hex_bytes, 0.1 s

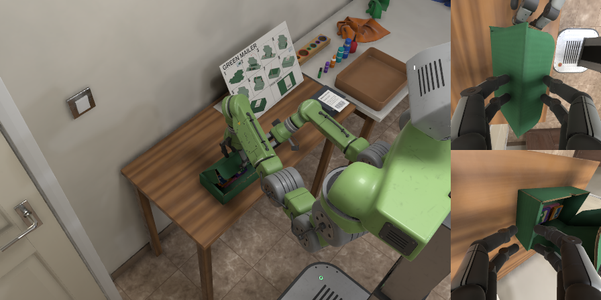R 142 1324 1034, -67 72 -15, -48 -59 -65, 26, tips 18 -21 147, 18 21 147, -18 22 146, -18 -20 147. L 48 1246 937, 4 100 -4, 71 -6 -70, 54, tips 19 35 147, 18 -35 147, -18 -35 147, -18 35 147. Base. Camera 2182, 0 79 61, 100 0 0

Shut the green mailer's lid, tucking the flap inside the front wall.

8037E48217EA802807CB58008008008008008008008008008008008008047F980980D80080092D800800800800800800800800800800800800800800800
